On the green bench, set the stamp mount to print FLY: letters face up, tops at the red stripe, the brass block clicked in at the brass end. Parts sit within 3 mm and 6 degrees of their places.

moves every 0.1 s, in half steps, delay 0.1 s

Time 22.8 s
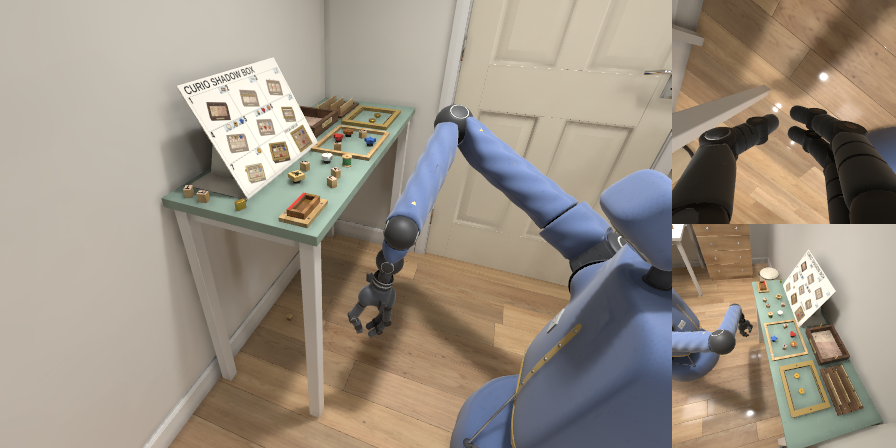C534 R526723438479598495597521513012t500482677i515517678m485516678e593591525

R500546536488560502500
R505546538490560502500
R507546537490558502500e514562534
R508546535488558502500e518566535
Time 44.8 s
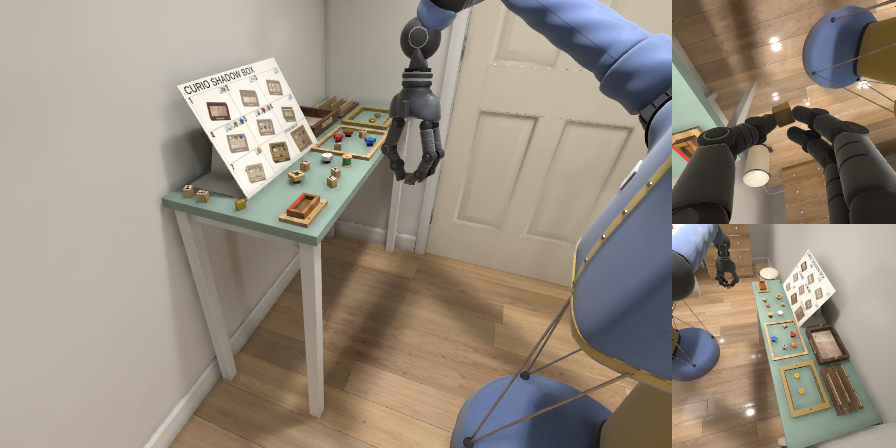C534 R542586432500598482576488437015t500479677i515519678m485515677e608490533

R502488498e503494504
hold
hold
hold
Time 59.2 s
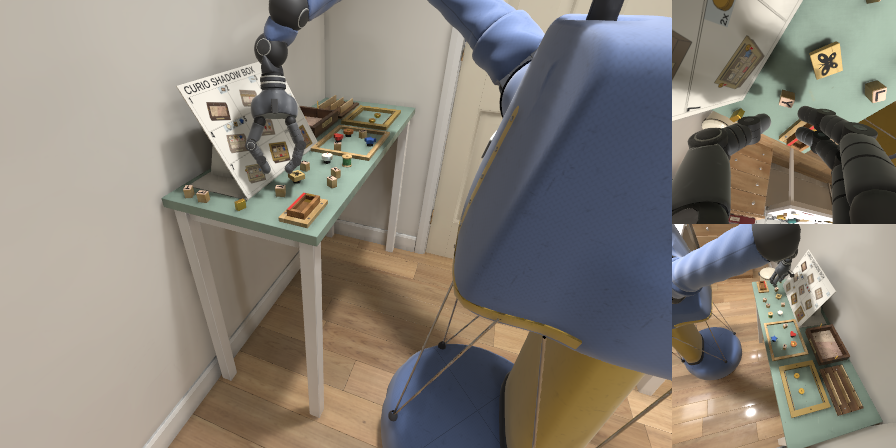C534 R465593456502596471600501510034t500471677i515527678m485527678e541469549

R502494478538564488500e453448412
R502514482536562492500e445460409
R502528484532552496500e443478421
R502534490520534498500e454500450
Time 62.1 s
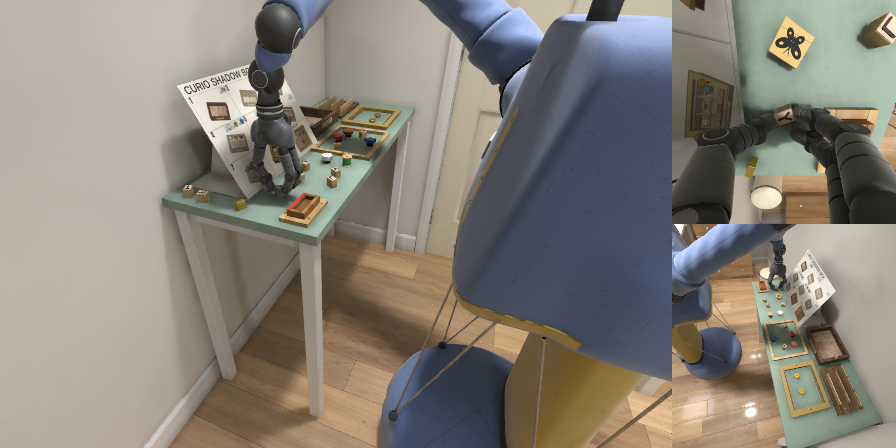C534 R464607454500600500591500458017t500480677i515521678m485518678e523466529

Ri500492498m500497499
Ri500491497
hold
hold
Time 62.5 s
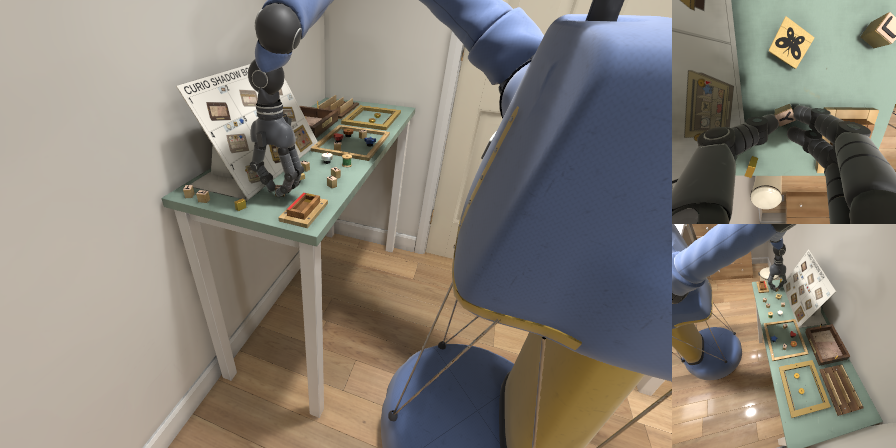C534 R464607454500600500591500458014t500481676i515521678m485515676e523466529

hold
R502480498e508488498
R502460498e518476498
R502440496e526470498
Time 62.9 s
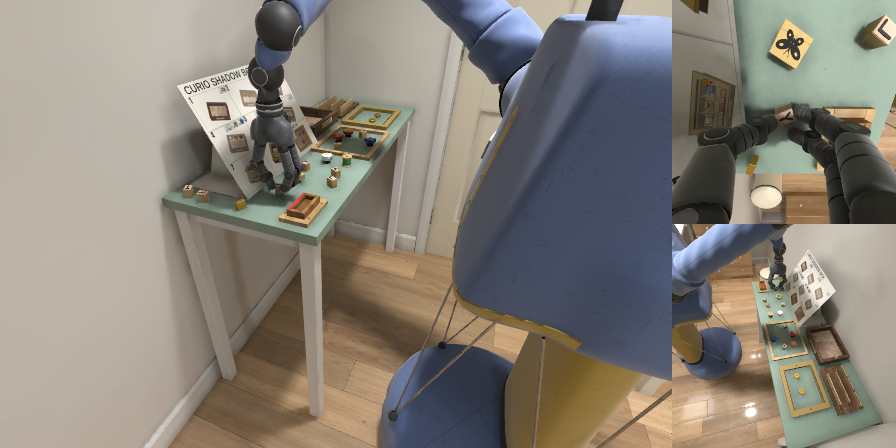C534 R464603454500600500591500458014t500481676i515521678m485515676e525463528

R502432496500496500500e530468498
R504446492500480500500
R508466488502462502500
R514484480502442502500
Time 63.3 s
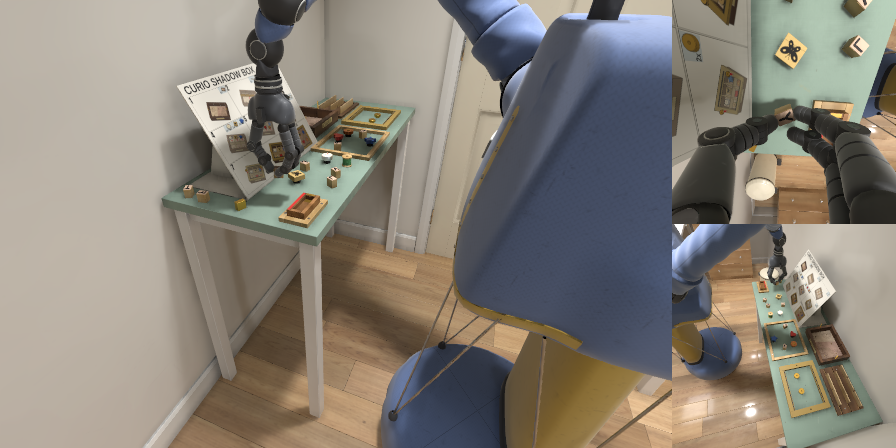C534 R465593453500600500595500468014t500481676i515521678m485515676e530458528

R518492474502424502500e506478478
R520498472502414500500e504476472
R522498472502408500500e504478472
R522498472502406502500e504480476
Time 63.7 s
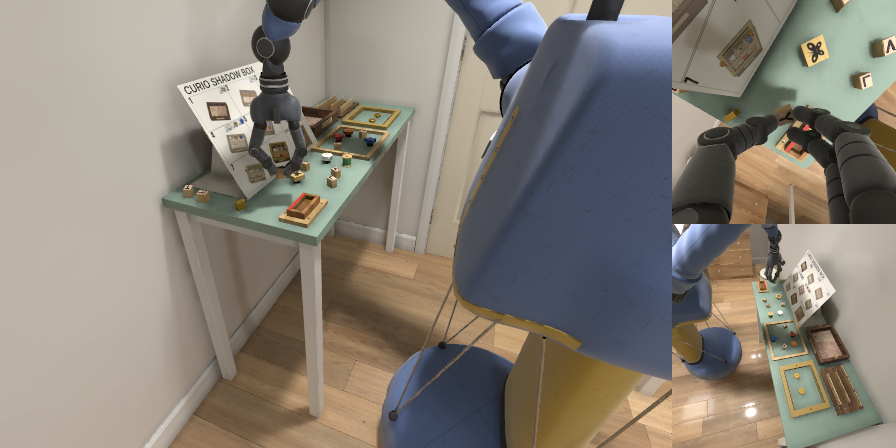C534 R469592448499600501597501526014t500481676i515521678m485515676e532452522

R520498472502406502500e506480476
R522498472502408500500e504480474
R522498470502408500500e504480474
R522496472504406502500e504480472
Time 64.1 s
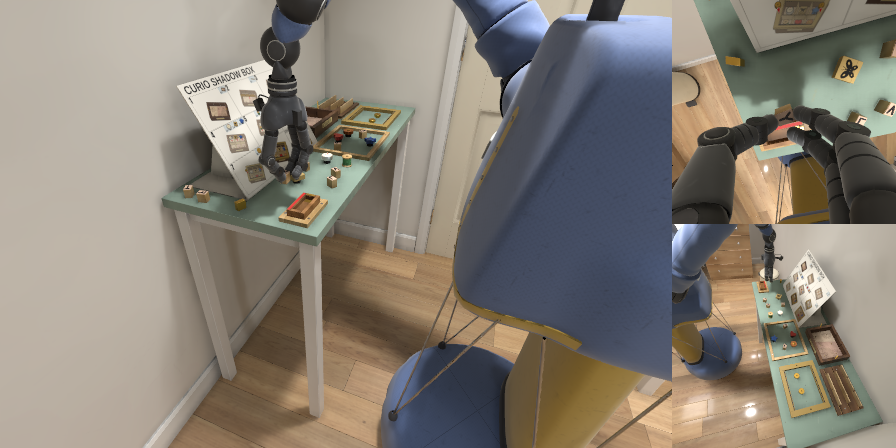C534 R473592442497600502549500587014t500481676i515521678m485515676e533446514

R522498472504406502500e504482472
R520498472504408500500e504482472
R520498472504408500500e504484470
R520498472504410500500e504484472
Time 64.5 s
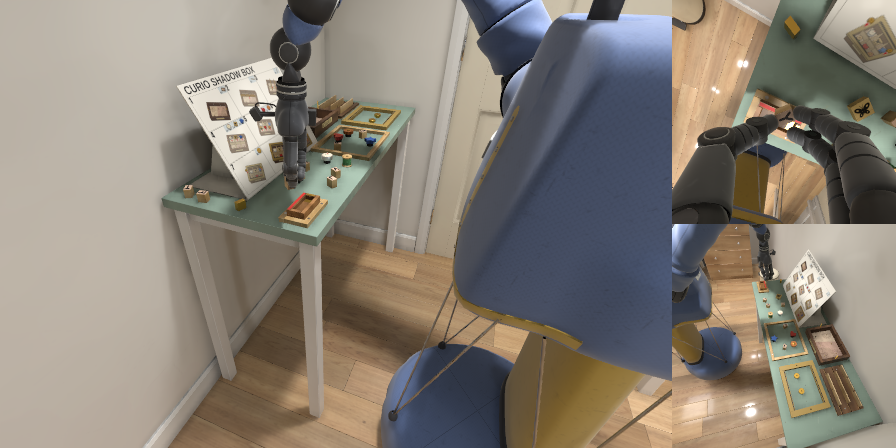C534 R478592436495600503481497598014t500481676i515521678m485515676e535441507

R520498474504418500500e504486474
R516506480504436500500
R510516486502454498500
R504524492500476498500
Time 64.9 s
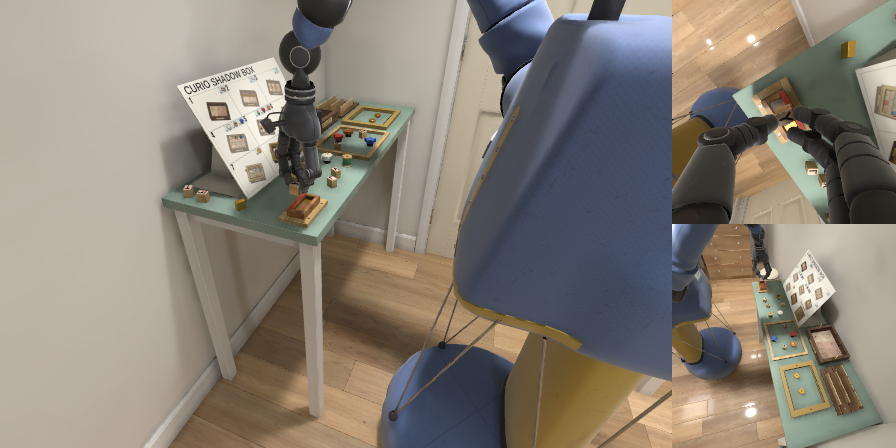C534 R481593432494600503439494579014t500481676i515521678m485515676e535438502

R502528496500492500500
R502518498
hold
hold
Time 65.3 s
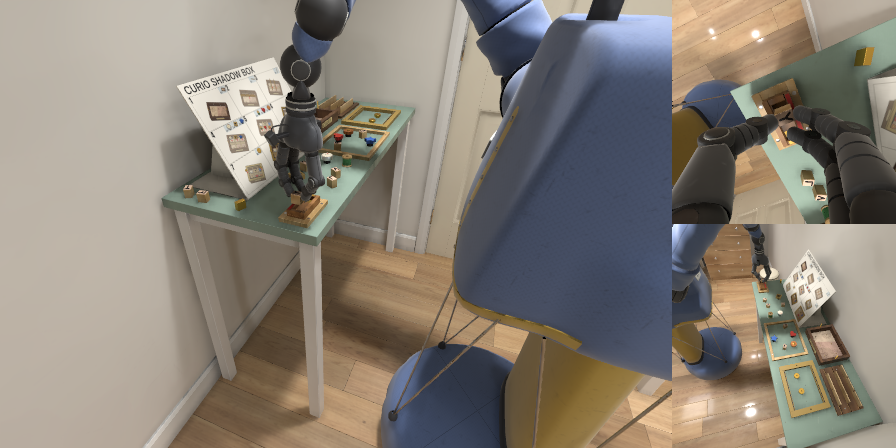C534 R481598432494600503433494574014t500481676i515521678m485515676e531441501

hold
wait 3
R504502496500498500500
R506506494500496500500
R506510494
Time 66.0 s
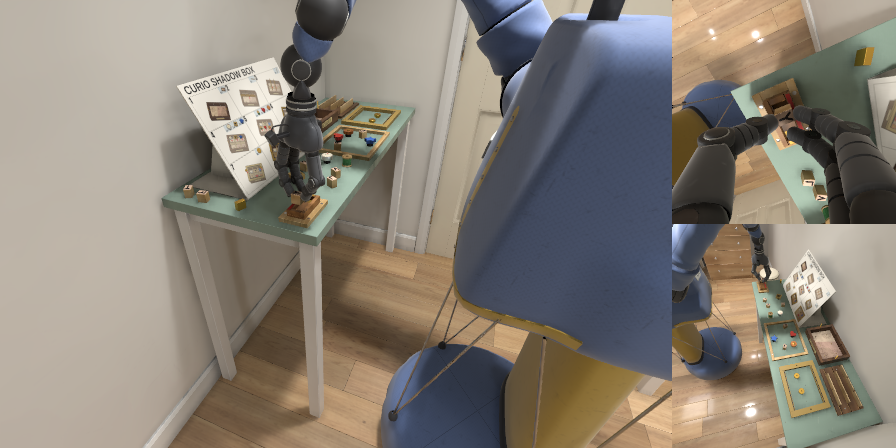C534 R482598432494600502433494574014t500481676i515521678m485515676e531441501

R506512496502498498500
R504514496
R500512496500500500500e490508496
R498508496t500505499i500490497
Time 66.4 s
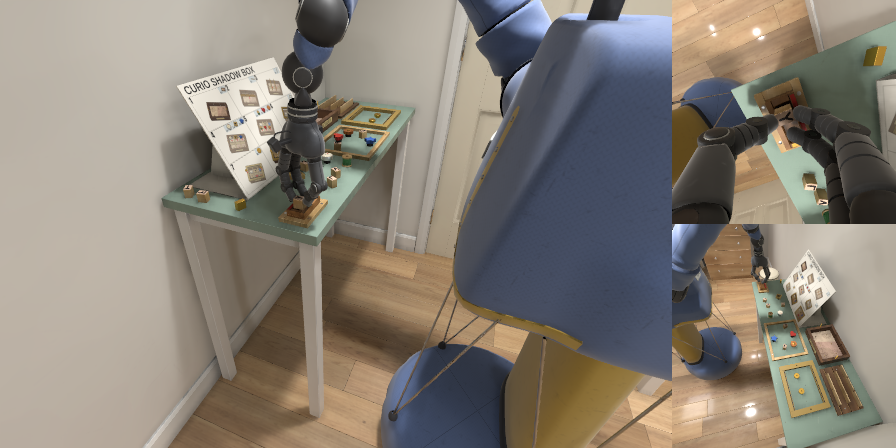C534 R482601431495600503431494573014t500481676i515521678m485515676e529442500

R500502494
R500500494
hold
hold
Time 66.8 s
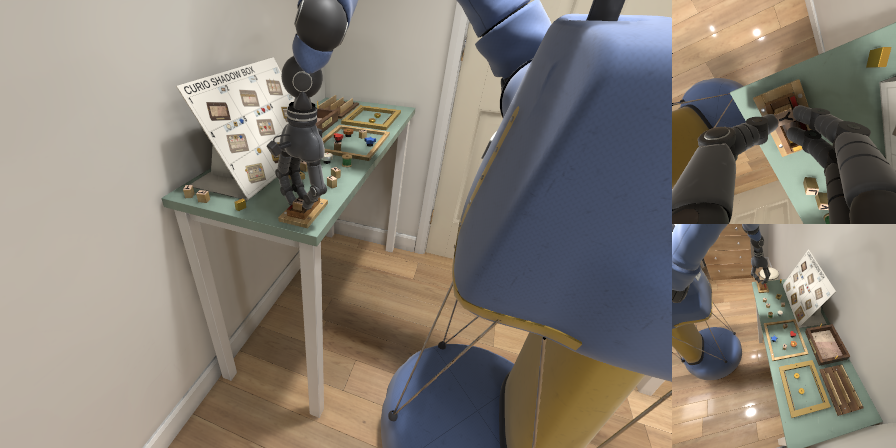C534 R482603431495600503432495573014t500481676i515521678m485515676e528443499

Rt500504499i500492498
Rt500501499i500497499
R502498496t500499500i500501500m500501500
Rt500498500i500502500m500502500
Rt500497500i500503500m500504500
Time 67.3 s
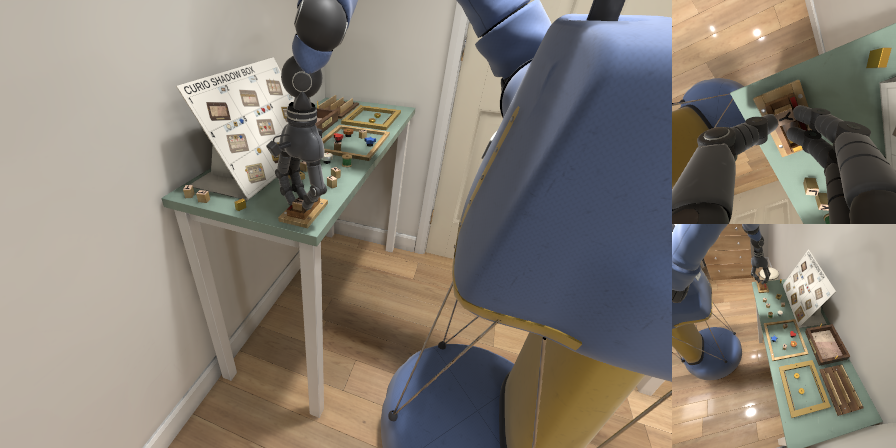C534 R482603431495600503432495573016t500480676i515522679m485515676e528443499

R500498498t500496500i500504499m500505500
Rt500496500
Rt500496500i500501500m500503501
Ri500499500m500503501
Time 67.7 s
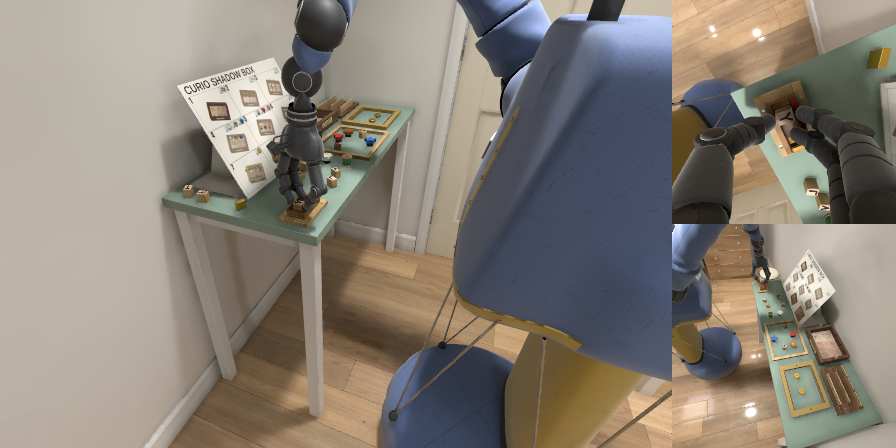C534 R482603431495600503432495573023t500477676i515525678m485519676e528443499

Rm500503501
R502496498m500503501
R502484498
R502470498t500497500i500503500m500505501
R502456502500498500500
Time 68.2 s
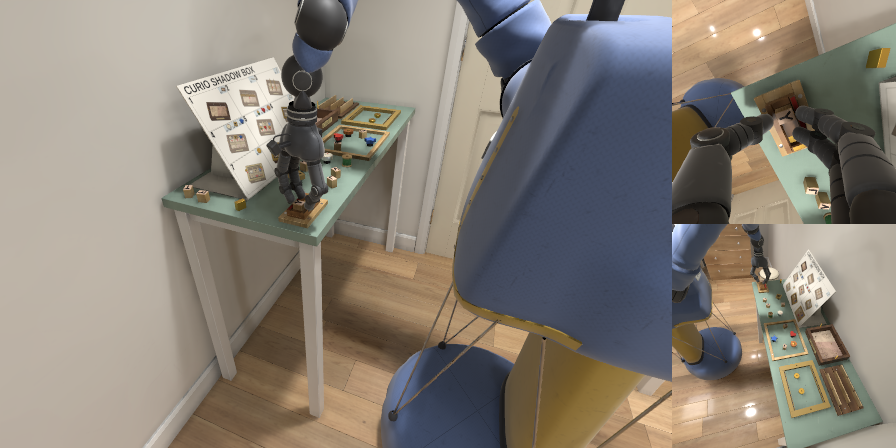C534 R482600431495600503432495573027t500474676i515525678m485523678e530441500

R506452508500496500500
R514464530500492498500i500501500e542482528
R523480554500486496500e544488542
R531490574500478496500e549496562
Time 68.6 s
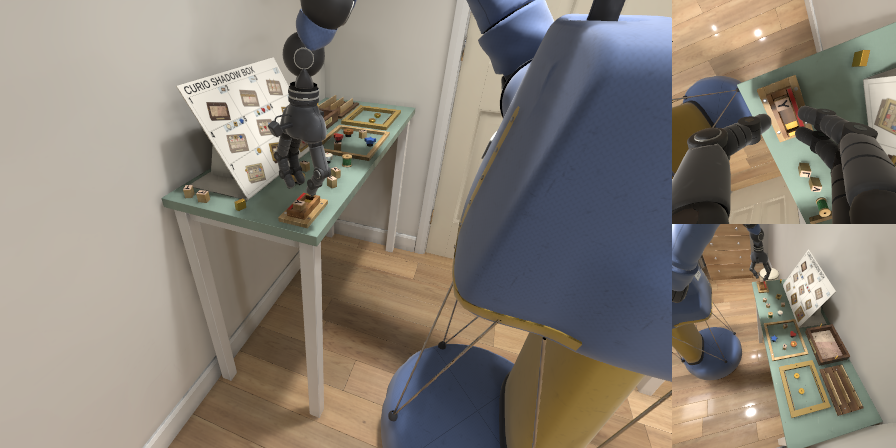C534 R484592436495600502428495569033t500472676i515527678m485527678e540437506

R537496588500474496500e555502575
R541498594500474496500e559506577
R539500592500474496500
R535514580500476496500e533538590
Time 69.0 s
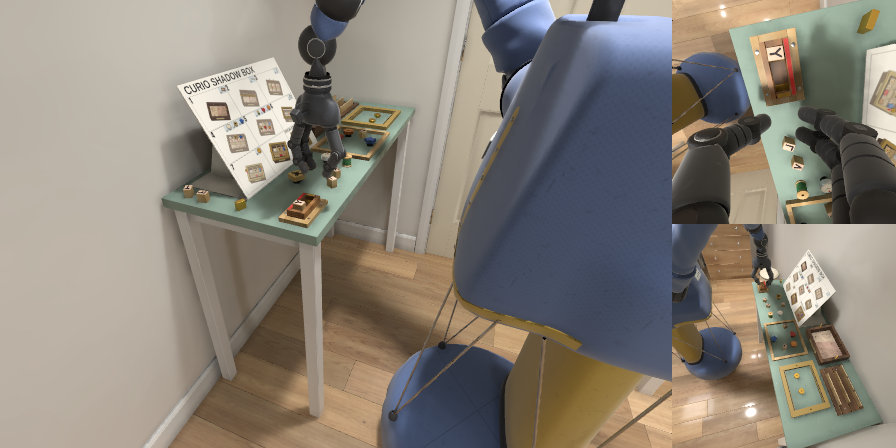C534 R492592455498600500416498554033t500471676i515527678m485527678e553438523

R527530562500482496500e505568600
R516536538502490498500e483574582
R506530516502496498500e473562554
R504514500e480536528
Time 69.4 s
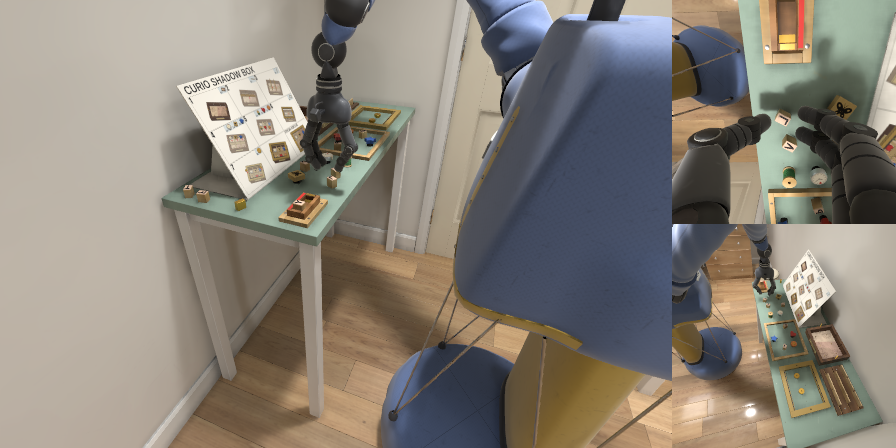C534 R497598467500600499410500544033t500471676i515527678m485527678e552452541

R502502496502500500500
hold
hold
hold
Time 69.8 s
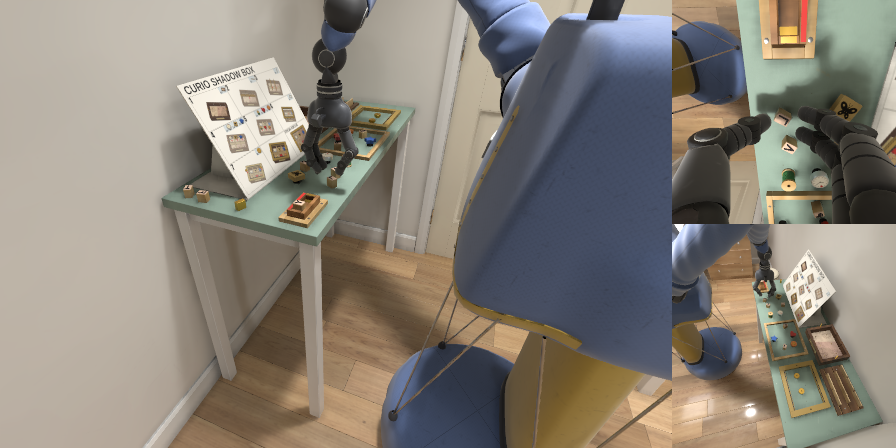C534 R497599467500600500410500544033t500471676i515527678m485527678e551453542

hold
hold
R500498496
hold
hold
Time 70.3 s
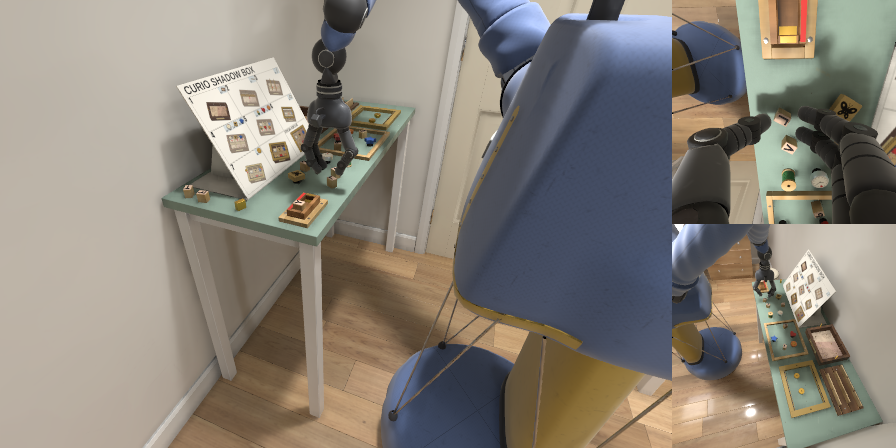C534 R497600467500600500410500544033t500471676i515527678m485527678e551453541

hold
R502506496500504500500
R504516496500506500500t500503500i500497500m500497500
R504526496500506500500i500498499m500497499e478536522
R504528496t500502500i500498500m500498500e474554534
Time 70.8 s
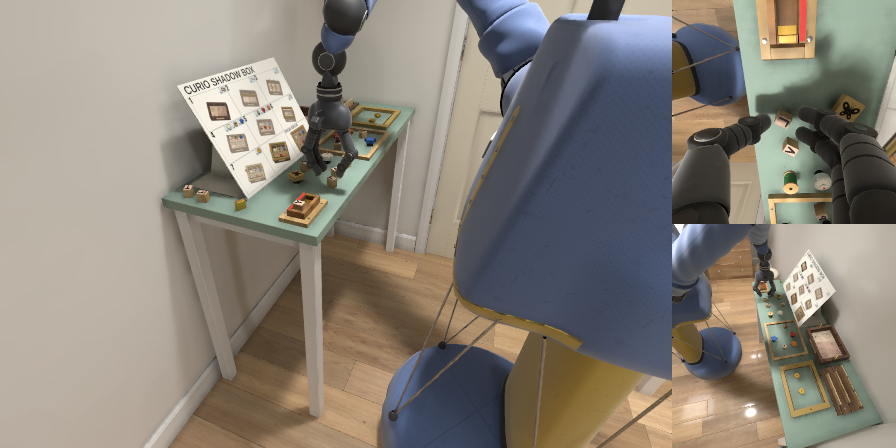C534 R498602467500600500412500547031t500473676i515526678m485526678e548456543

R502524498500502500500t500502500i500498500m500498500e478544526
R502516498t500500501i500499500m500500501
R502506496
Rt500499500
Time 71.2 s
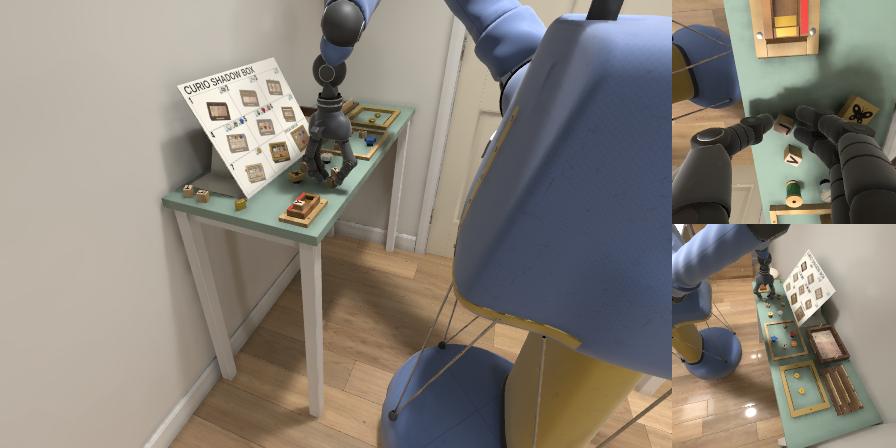C534 R498607467500600500412500548028t500474677i515524678m485525678e544462546

hold
Rt500506499i500496500m500494499
Rt500505500
Rt500505500m500494499
